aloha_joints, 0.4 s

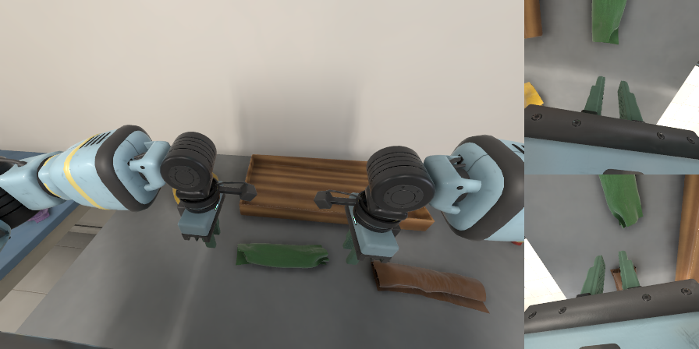R joints 116 41 -96 123 92 -85 -9, 393 -152 121, 0 1 -100, 100 1 0, 22. L joints 103 40 -80 123 87 -97 -8, 392 145 123, 0 0 -100, -100 0 0, 22. Torso joints 452. Base. Head 7 41. Camera 169 7 514, 75 9 -66, 12 -99 0
[1.794, 0.700, -1.401, 2.139, 1.522, -1.698, -0.141, 0.20, 2.032, 0.720, -1.676, 2.144, 1.605, -1.491, -0.160, 0.20, 0.452, 0.000, 0.000, 0.000, 0.121, 0.722]

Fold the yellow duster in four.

[1.794, 0.700, -1.401, 2.136, 1.521, -1.697, -0.144, 0.20, 2.031, 0.719, -1.676, 2.142, 1.605, -1.491, -0.161, 0.20, 0.452, 0.008, 0.047, 0.000, 0.121, 0.722]
